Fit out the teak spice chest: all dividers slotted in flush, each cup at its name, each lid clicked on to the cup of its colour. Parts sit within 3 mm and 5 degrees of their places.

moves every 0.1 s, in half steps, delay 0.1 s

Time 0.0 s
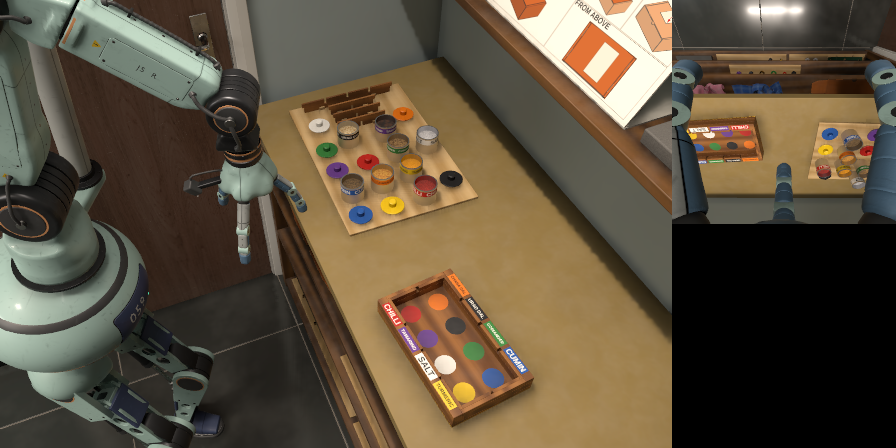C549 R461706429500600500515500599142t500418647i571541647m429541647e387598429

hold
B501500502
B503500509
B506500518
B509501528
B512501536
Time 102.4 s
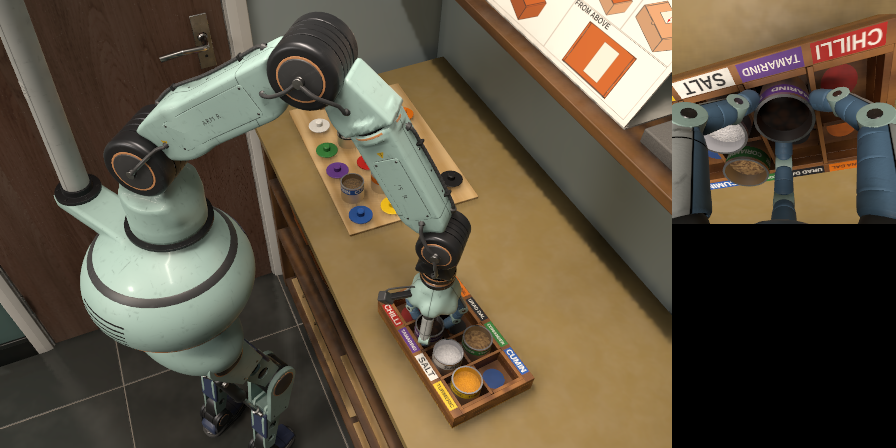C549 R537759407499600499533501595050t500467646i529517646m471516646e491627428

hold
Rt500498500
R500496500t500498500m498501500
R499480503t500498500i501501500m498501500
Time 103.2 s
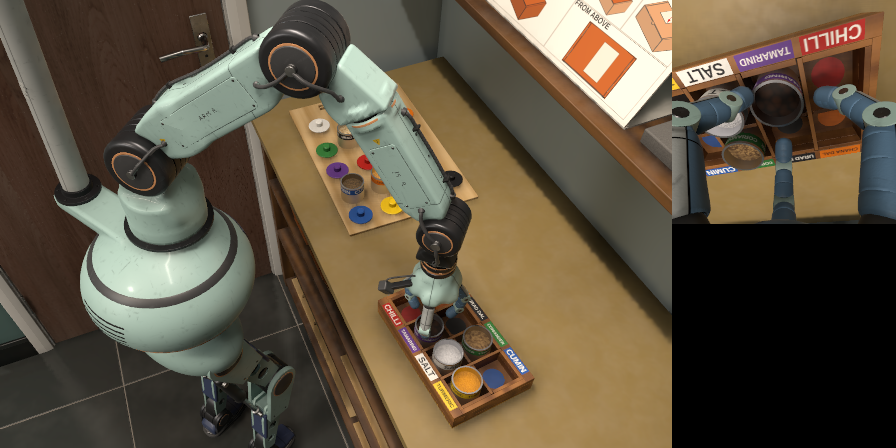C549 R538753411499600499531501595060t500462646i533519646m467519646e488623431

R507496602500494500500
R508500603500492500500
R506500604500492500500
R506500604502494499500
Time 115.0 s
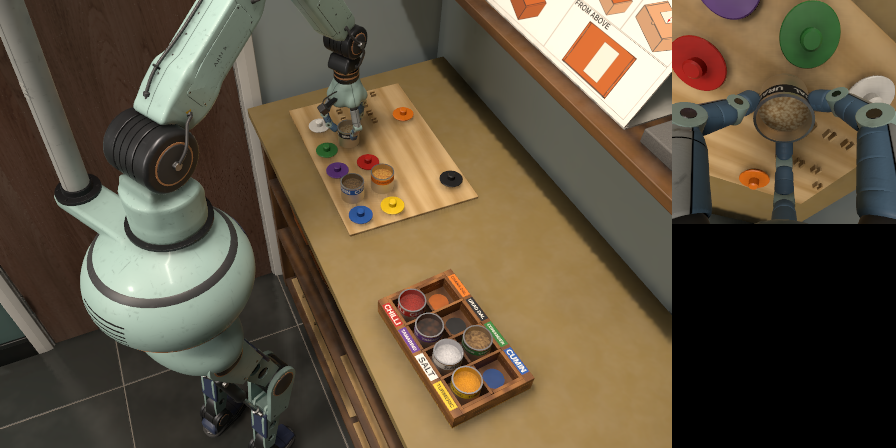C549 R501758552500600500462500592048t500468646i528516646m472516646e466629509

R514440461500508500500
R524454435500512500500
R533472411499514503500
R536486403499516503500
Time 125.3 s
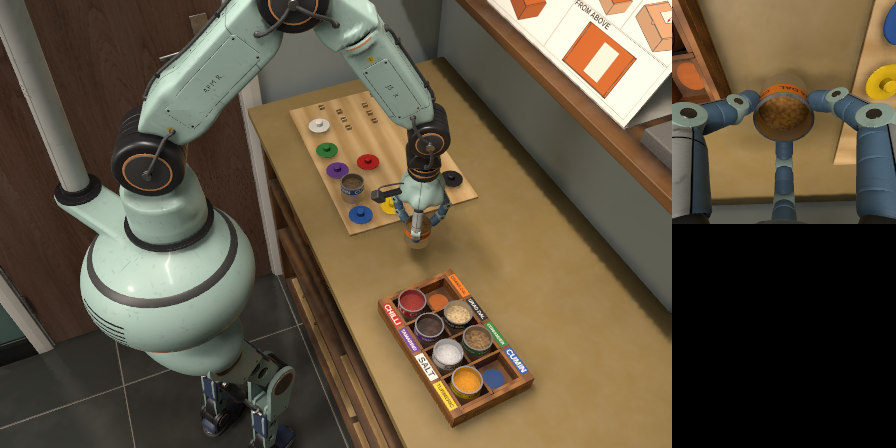C549 R537747457499600501522500598048t500468646i527516646m472516646e484616456

R529494398500514500500
R529500402498514501500
R522516429497510499500
R513528459499508498500
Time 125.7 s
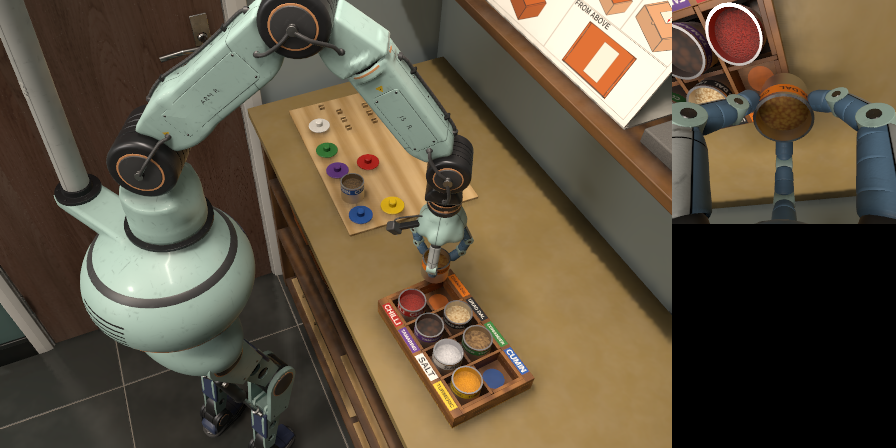C549 R543745434499600501532500595048t500468646i527516646m472516646e486618444

R505520482
hold
hold
R501500502498500501500
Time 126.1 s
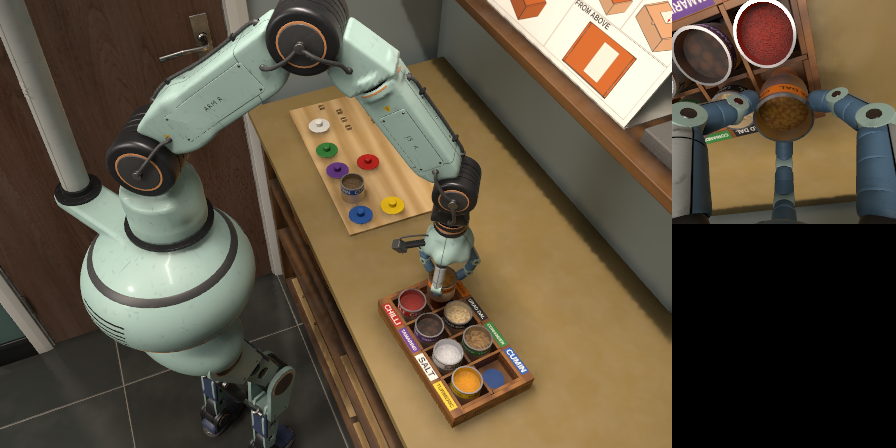C549 R545749428500600501535499594048t500468646i527516646m472516646e489622440

hold
hold
R498506501
R497514503
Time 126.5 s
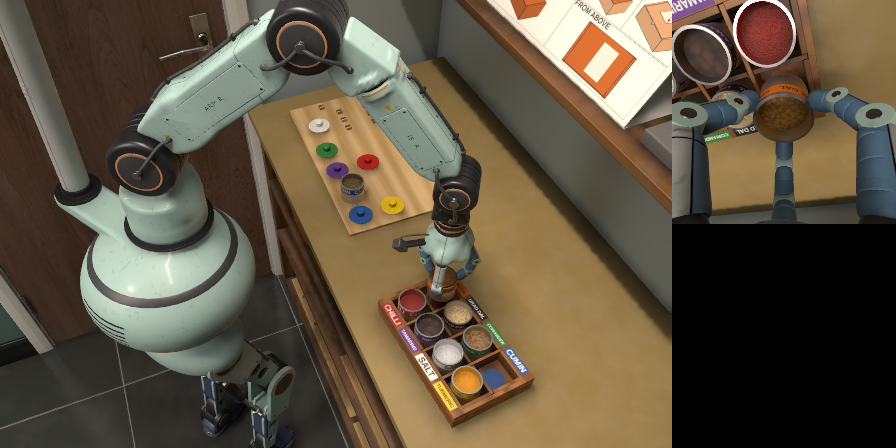C549 R545749428500600500535500594048t500468646i527516646m472516646e489622441

R499524503498500501500
R500530500
R500530500
R498528501
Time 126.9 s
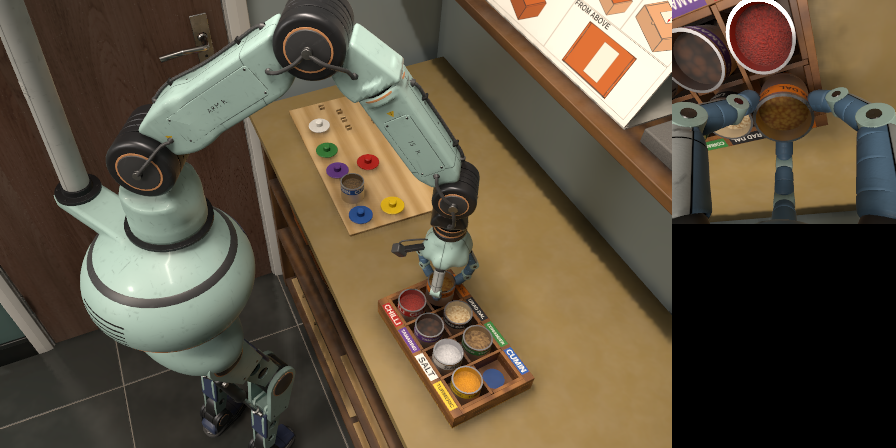C549 R545754429499600499535501594048t500468646i527516646m472516646e491625441

R500520500
R500512500
hold
hold
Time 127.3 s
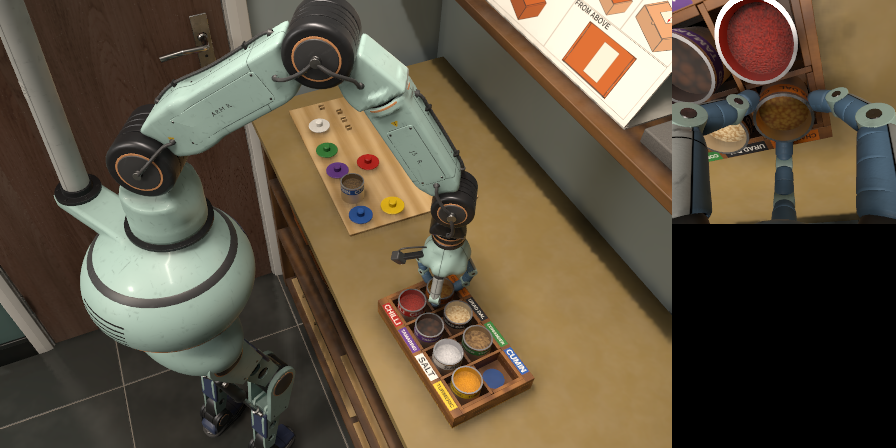C549 R545759429499600499535501594048t500468646i527516646m472516646e494628440

Rt500512496i485491494m514491495
R500498500t500504499i495497499m505497499
Rt500499500i501500500m499500500
Rt500497500i503501500m498502500
Rt500496500i503502500m497502500
hold
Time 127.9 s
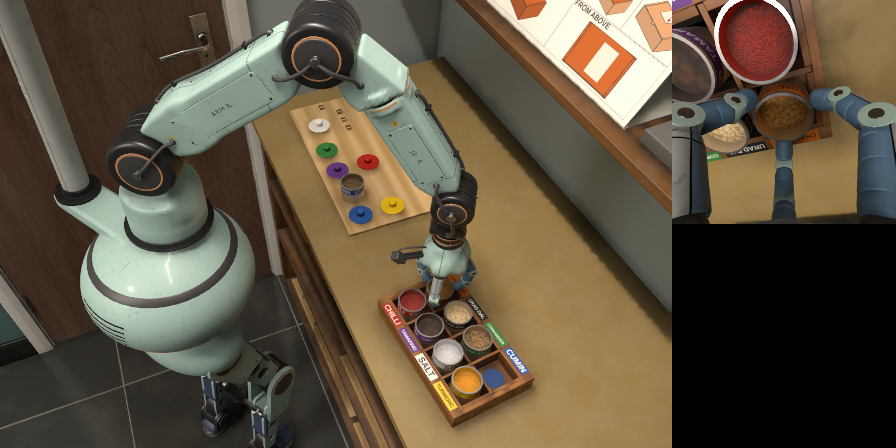C549 R545759429499600499535501594053t500465646i530517646m470518646e494628440

Ri503502500m498501500
R498496501t500498500m498501500
R497480503
R494464511m498501500
R478462540
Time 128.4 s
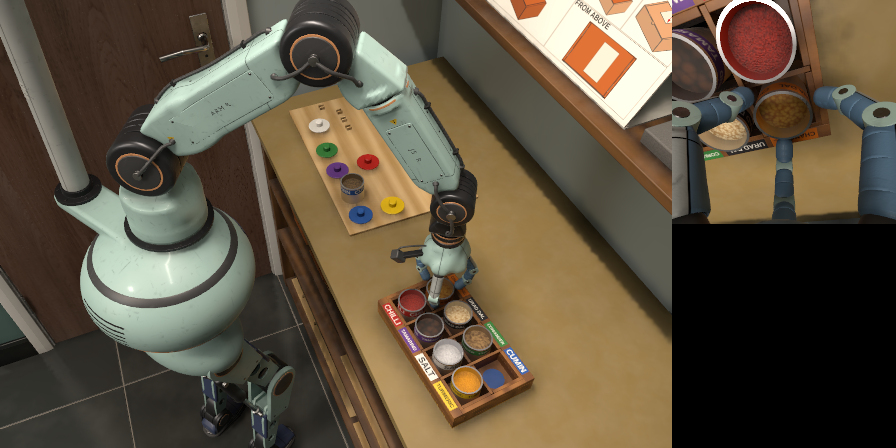C549 R544757429499600499535501594060t500462646i533519646m468519646e493626441

R462472569500502500500
R453486586
R450496591502502499500
R449500594
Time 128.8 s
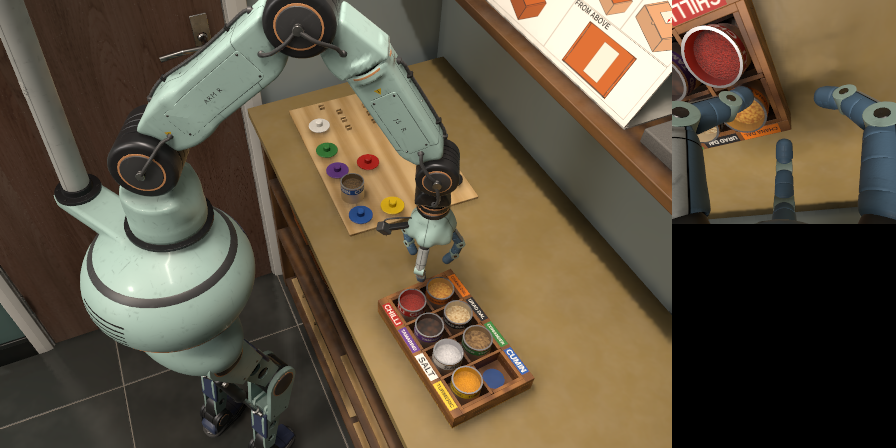C549 R537751442500600499536501593061t500461646i533519646m466520646e487618449

R448500595501502502500
R446500596501502502500
R447500598
R448502595503502501500
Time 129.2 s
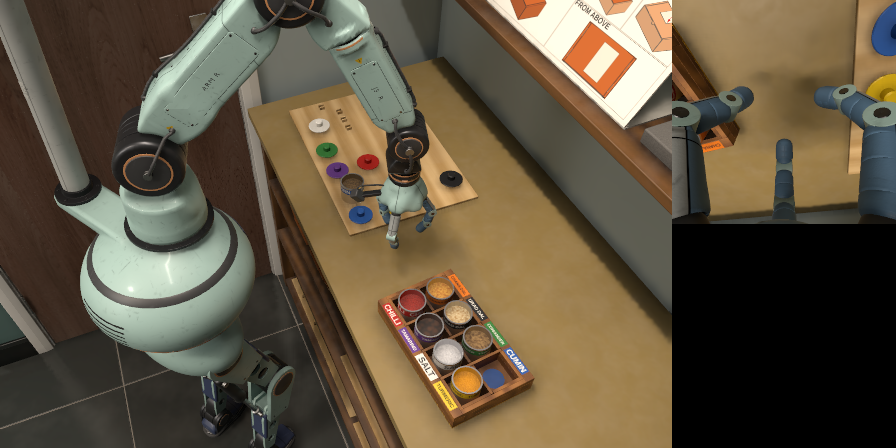C549 R526751463500600499537501593061t500461646i533519646m466520646e481614461

R448502595
R449500592500502500500
R448500597500502500500
R448500595503502501500
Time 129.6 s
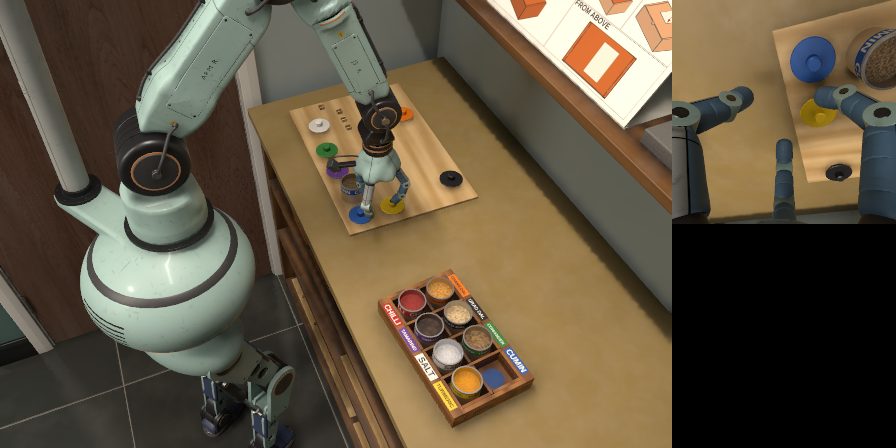C549 R514751484500600499539501592061t500461646i533519646m466520646e475612472

R453504586503502501500
R465512565
R477520543
R489514520
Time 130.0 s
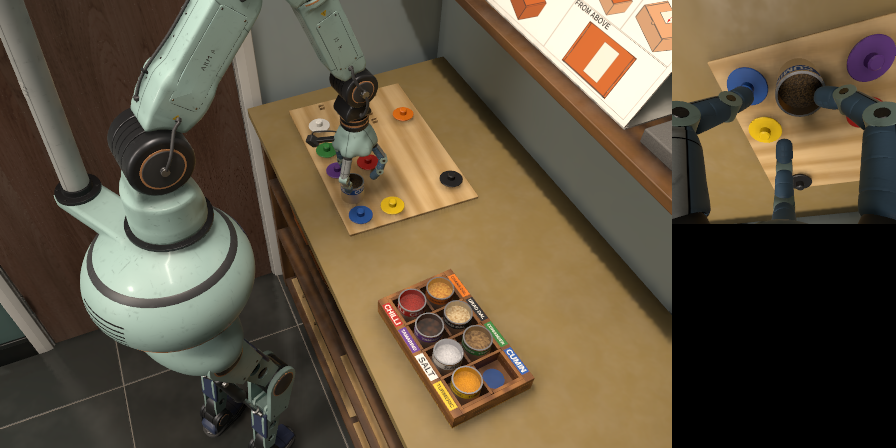C549 R504752502500600499540501592061t500461646i533519646m466520646e470612483

R498506505
hold
hold
R501514502500502500500
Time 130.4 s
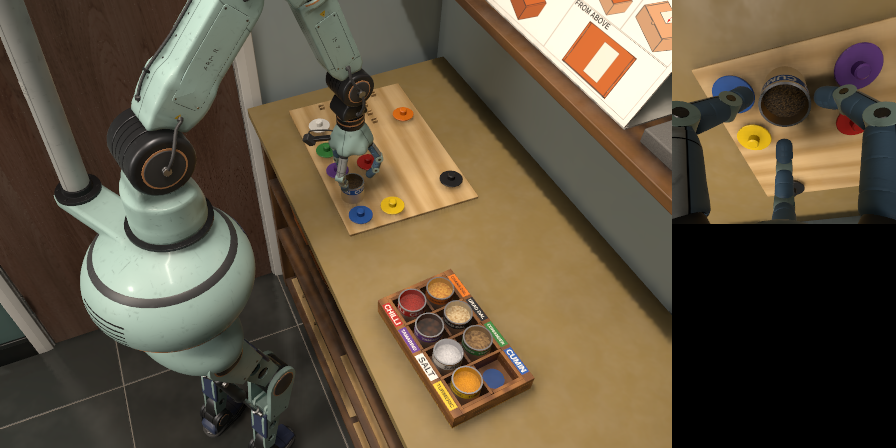C549 R502754505500600500540500592061t500461646i533519646m466520646e470614485

R503526501t500504500i496498500m503498500
R503528501500502500500
R500522500t500504500i496498500m503498500
R500512500t500504500i496498500m503498500
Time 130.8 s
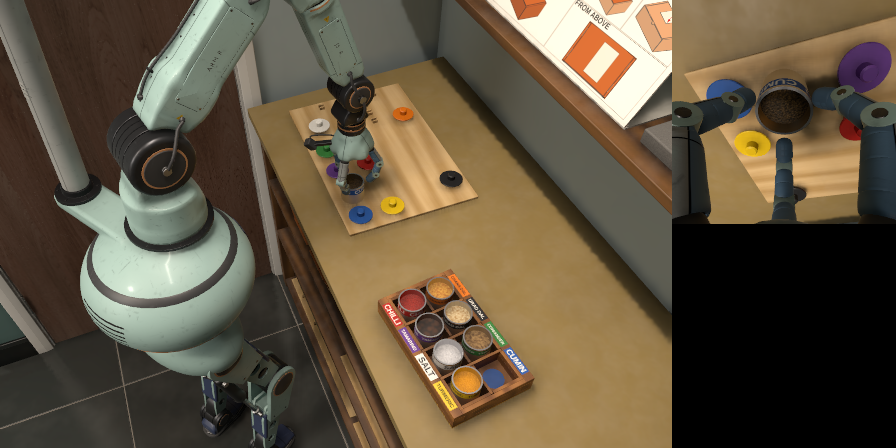C549 R503759505500600500541500591056t500464646i531518646m468519646e473617487

R500504500t500504500i496498500m503498500
Rt500499500i501500500m503498500
Rt500502500i497498499
Rt500509498i489493496m510494497
Rt500516495i481489492m517490493
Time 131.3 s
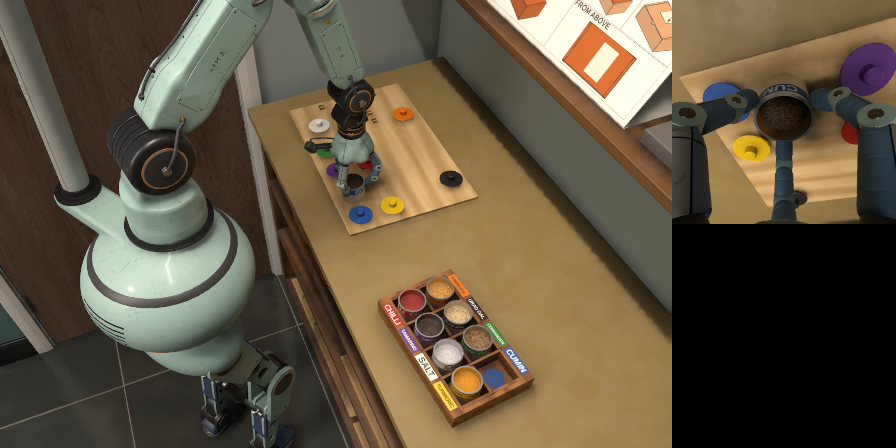C549 R503760505500600500541500591051t500467646i529517646m471517646e474618487

R499496498t500517494i479488491m520488492
R503478492500506500500t500516494m519489492
R510460483500514500500
R524454455500522500500
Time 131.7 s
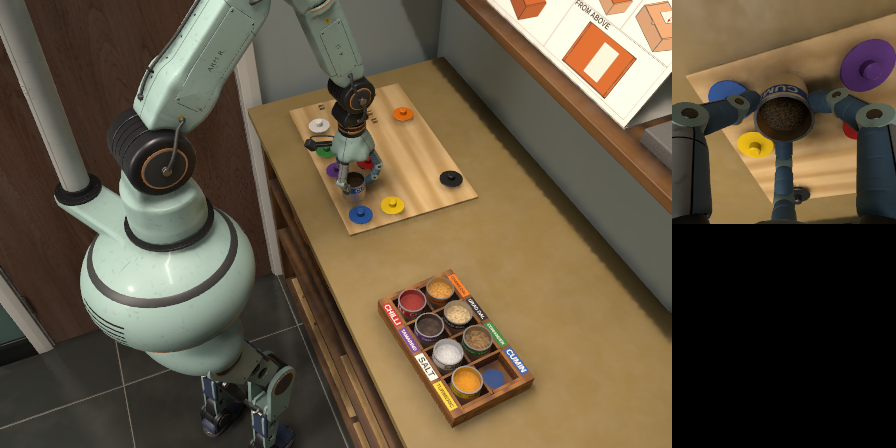C549 R503757504500600500544500590048t500469646i527516646m472516646e473617486

R539458429500528500500i481487492
R547468412500532500500
R549482407500532500500
R550488409500532500500
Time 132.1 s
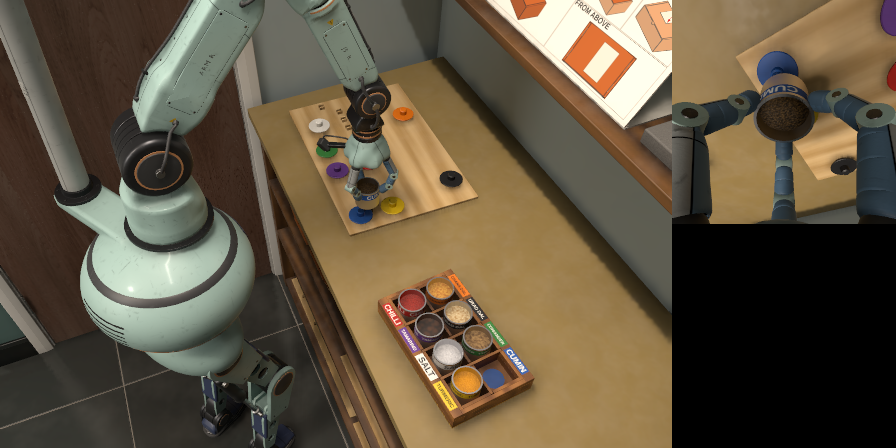C549 R512749488500600500563500578048t500469646i527516646m472516646e472611475

R551488406498532501500
R549490407497532499500
R549490407499532498500
R549490407500532500500
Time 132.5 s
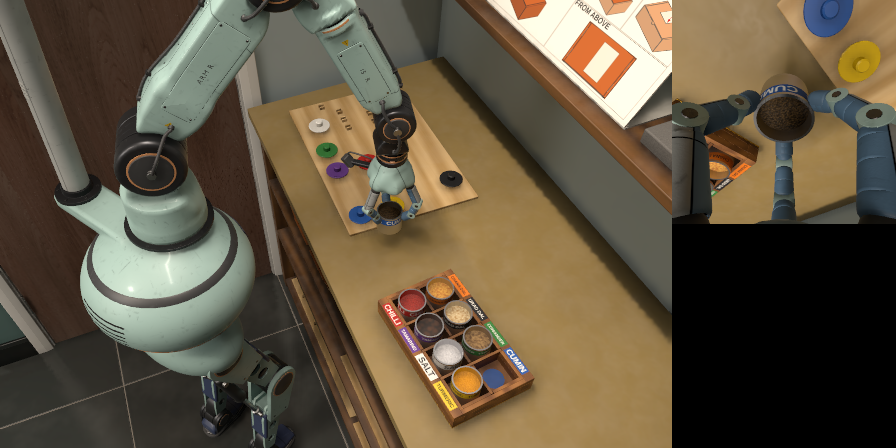C549 R523747467500600501580500560048t500469646i527516646m472516646e477611463

R551490406498532501500
R551488406497532499500
R549488407497530499500
R549490407499530498500
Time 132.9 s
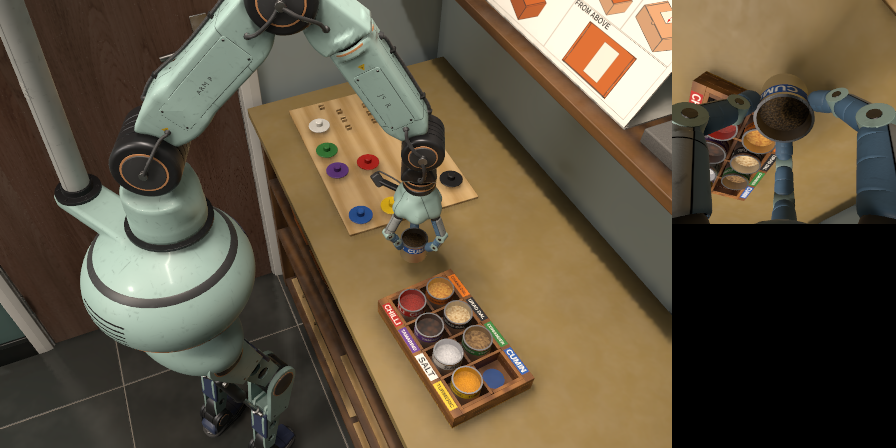C549 R534744446500600501592500539048t500469646i527516646m472516646e481613452

R550490404499532498500
R550490404498532501500
R550490409498532501500
R550490409499532498500
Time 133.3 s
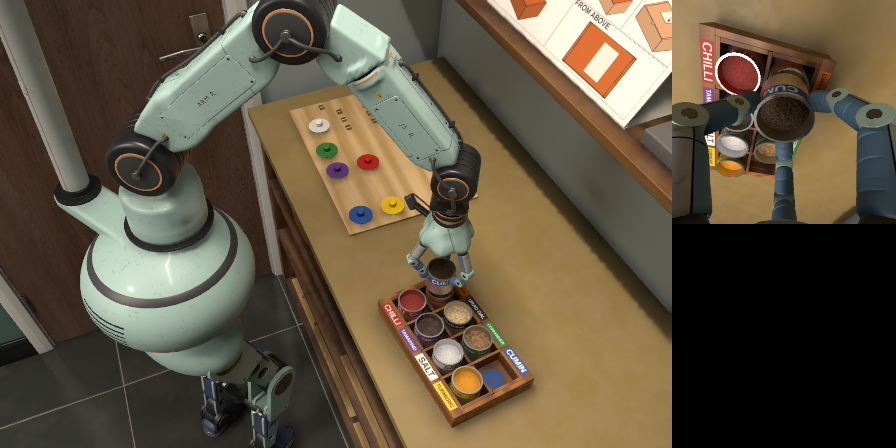C549 R545742425499600500599501516048t500469646i527516646m472516646e485617441

R549488407499532498500
R549490407500532500500
R551490406498532501500
R549494407497530499500
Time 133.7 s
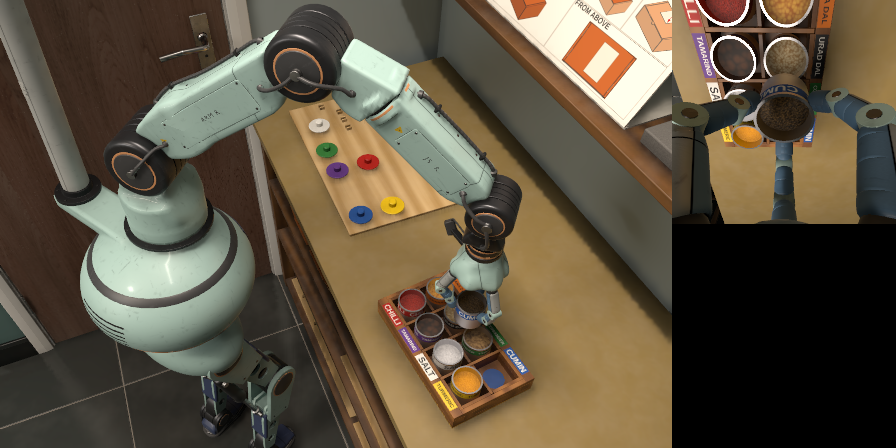C549 R556740404499600501600501491048t500469646i527516646m472516646e490625430

R545500413499530498500
R534516433499526498500
R524536455499520498500
R513546479
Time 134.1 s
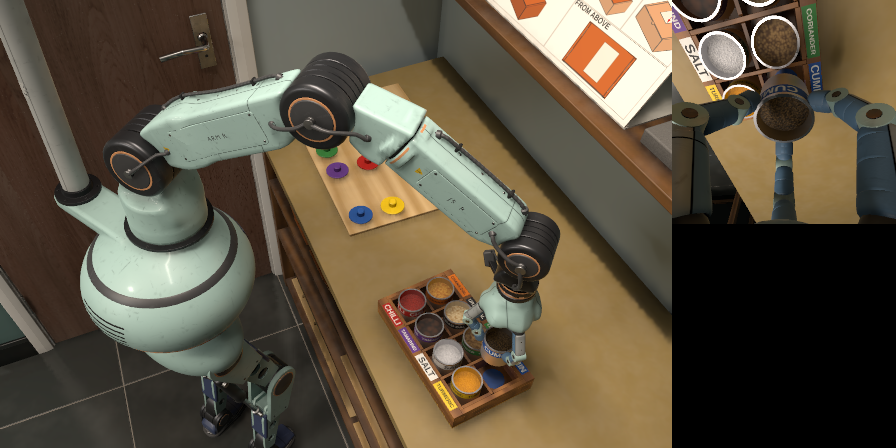C549 R565742388500600501595501470048t500469646i527516646m472516646e495637420

R504546494497504499500
R498528501
hold
hold
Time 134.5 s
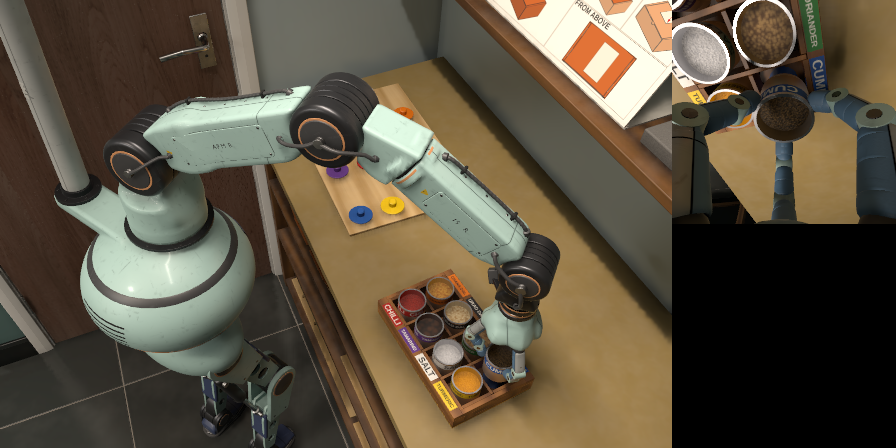C549 R566749386500600500594500467048t500469646i527516646m472516646e498644417

hold
R501506502501498502500
R499514503
R499524503
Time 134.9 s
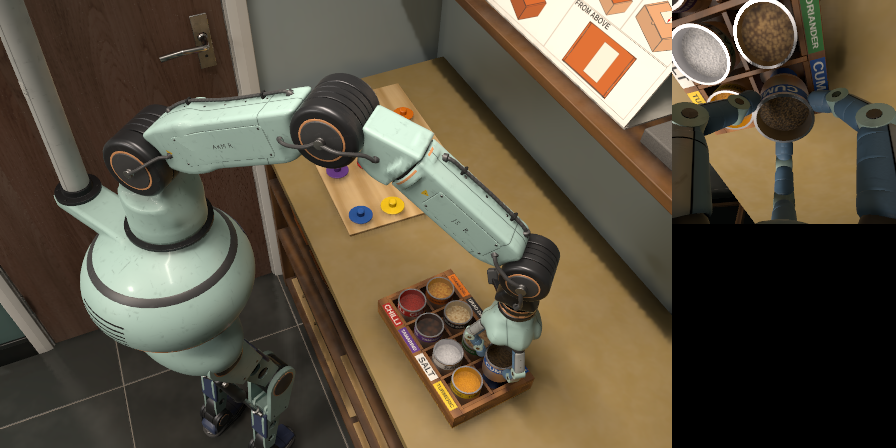C549 R566750386499600500595501468048t500469646i527516646m472516646e498644417

R500530500
R500530500
R500528500
R500520500
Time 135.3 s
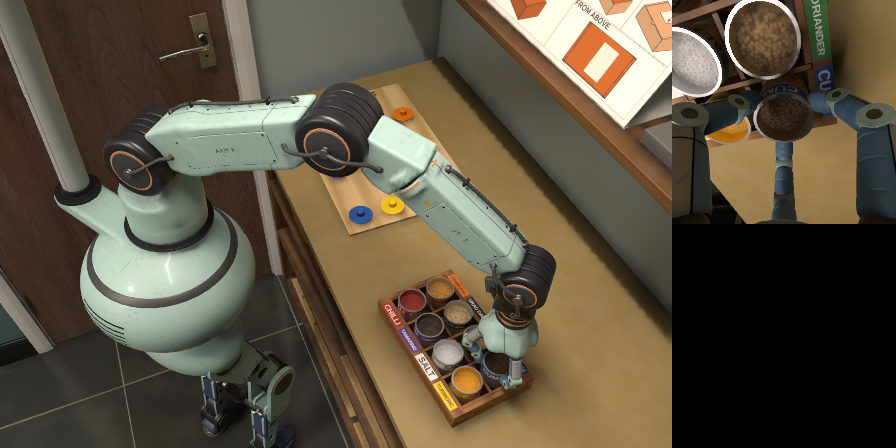C549 R565757386499600500595501468048t500469646i527516646m472516646e499648417

R500512500
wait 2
Rt500512496i485491495m515492495
Rt500504499i495497499m505497499
Rt500499500i501500500m499500500
Rt500497500i502501500m497501500
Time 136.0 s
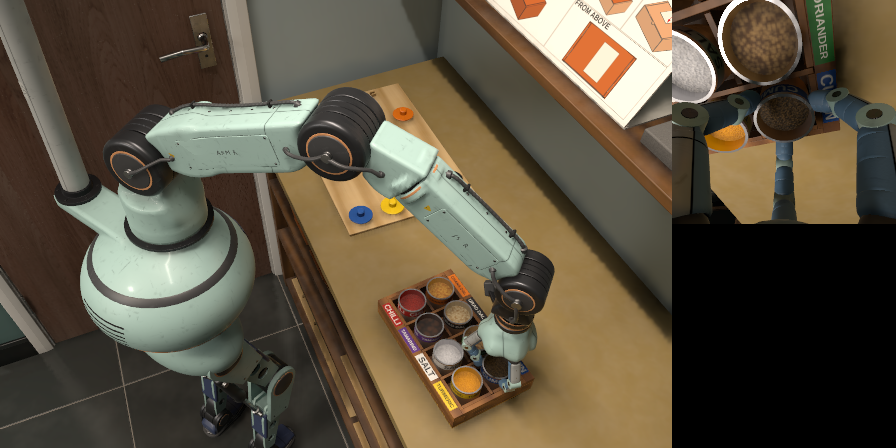C549 R566759386499600500595501468049t500468646i528517646m471517646e500649416

R500500500t500496500i504502500m496502500
hold
Rt500497500
R500496500500498500500t500506500i495497500m505497500
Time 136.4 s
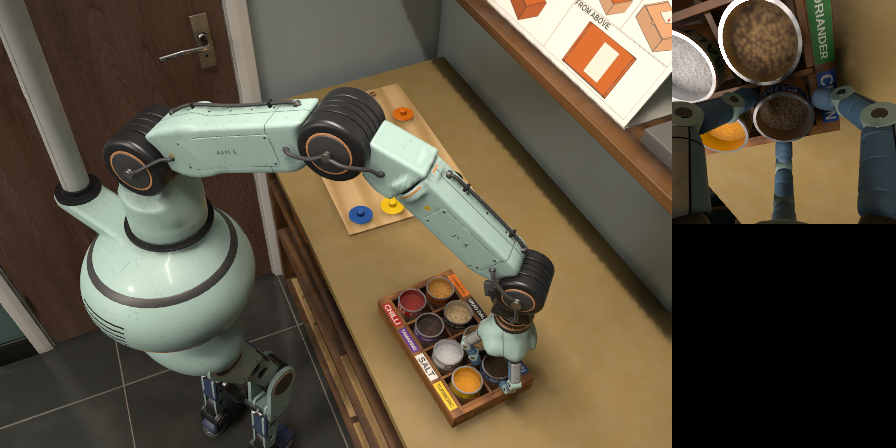C549 R566759386499600500595501468057t500463646i532518646m468519646e500649416

R499478503500494500500t500511500i490494500m510494500
R494460511500490500500t500511500i490494500
R478454536500482500500t500502499i497498499m503498499
R464460562500474500500t500507496i489493494m511493495
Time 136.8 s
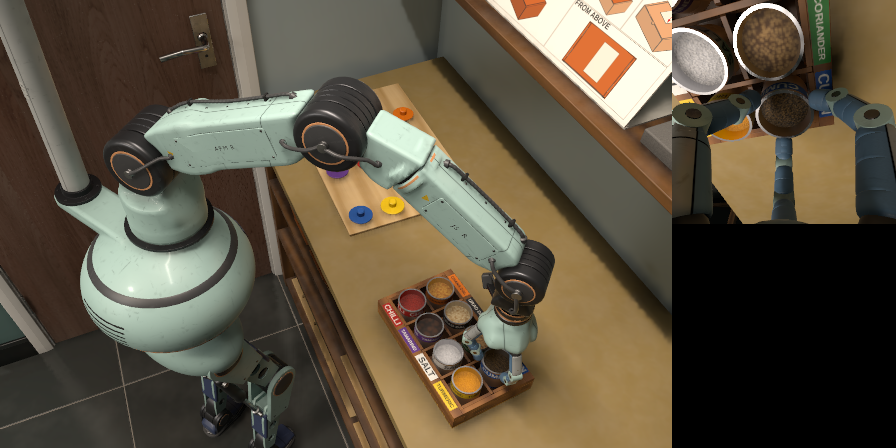C549 R564753388500600500596500474047t500470647i527516648m471516647e499646418

R455478581501468502500t500511495i485491492m519489492
R446498596502466504500t500510496
R440514607504466505500t500501500i499499500m527485494
R436526613505464507500t500492503i509505504m530484497
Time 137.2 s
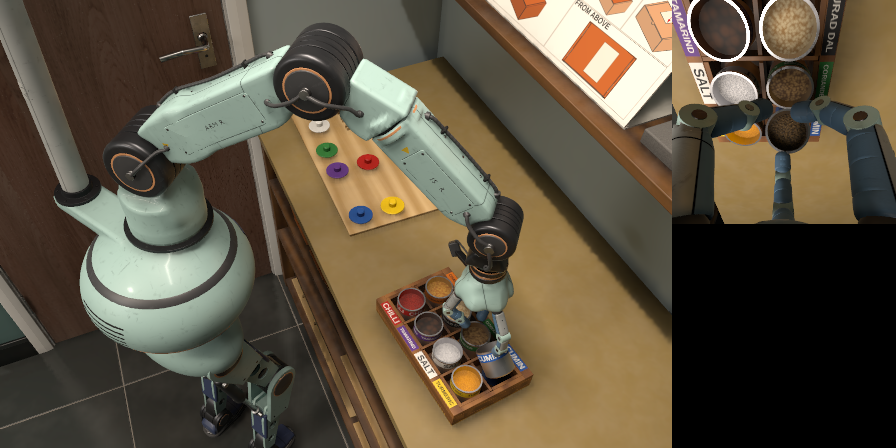C549 R556746403503600497600497497050t500481642i512507640m442530647e493630427

R432536615508462509500m541481499
R432542610513464514500t500496501i505503502m551476501
R438544599514466516500t500500499i500500501m543478499
R448516590510466509500t500504499i497498499m516491497
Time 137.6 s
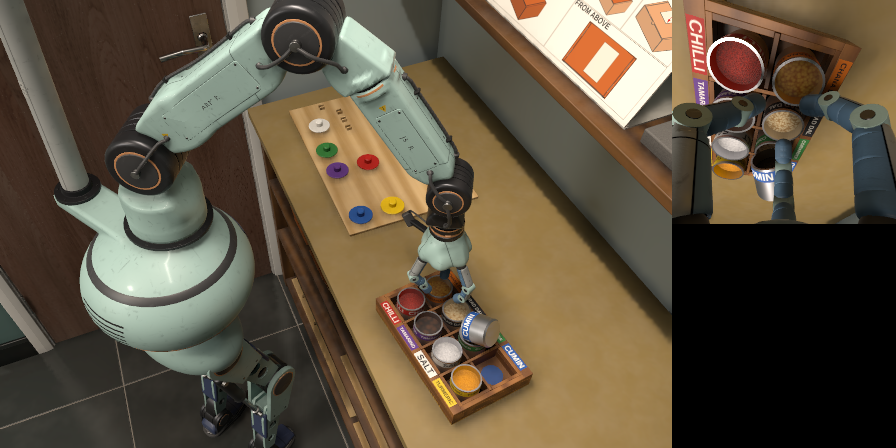C549 R543751427502600496597499524040t500473645i521512644m471516645e488621440

R444508592507464506500t500500502i501500502m499500502
R443506595503464503500t500506503i500500503m504498503
R447508593503466501500t500501502i500500502m500500502
R449508592503466501500t500504501i497499501m503498501
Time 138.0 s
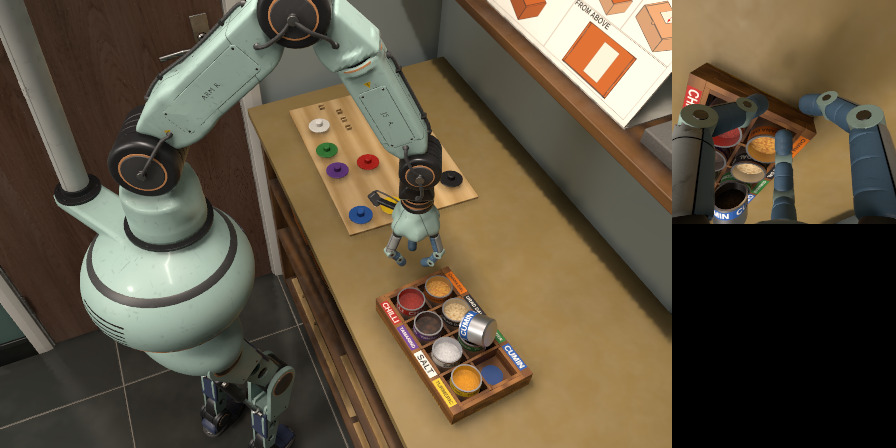C549 R531753447500600499587500549032t500477647i521512646m478512647e485617450

R447508593503464501500t500504499i496498499m504498499
R447508593503464501500t500510496i489494495m512494495
R447508593501466502500t500503499i497498499m504498499
R448508590501466502500t500498501i501501501m499501501
